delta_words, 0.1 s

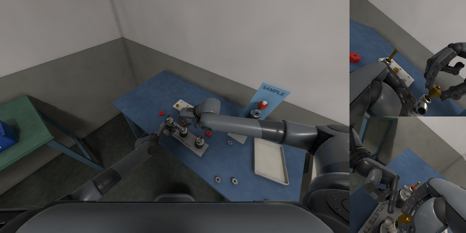R 56 558 386, -3 100 0, -77 -2 64, 17, tips 17 29 123, 25 63 125, 6 63 125, -13 42 57. L 15 609 379, 96 25 9, 9 0 -100, 0, tips 23 -44 81, 23 -47 124, 6 -44 75, -13 -40 67. Base. Head 0 52. Camera 696, 0 79 62, 100 0 0

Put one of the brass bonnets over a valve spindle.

R down 10 tipaway 0 close 14t503523491i499486496m500488495r500500500 L right 4 down 1 near 1 tipaway 0t500500499i500500500m500500500r500500500 B500500500
